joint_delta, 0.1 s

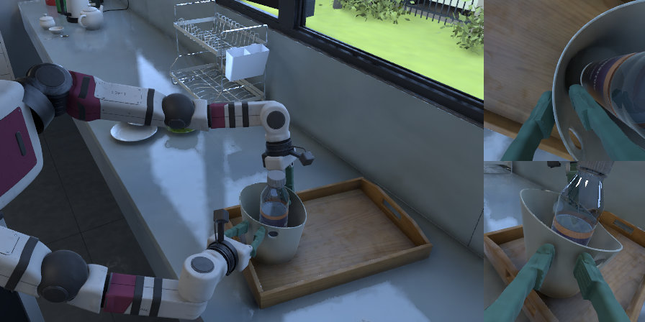R joints 51 -9 27 -96 53 -99, 571 154 137, 24 94 -24, 97 -25 0, 24. L joints 61 36 26 -139 83 -32, 625 313 123, 24 -21 -95, -27 -95 14, 14. Torso joints 730. Camera 727 -534 794, -21 81 -55, 97 26 1

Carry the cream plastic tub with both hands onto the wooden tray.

R508499487505500494535 L500499498502499500518
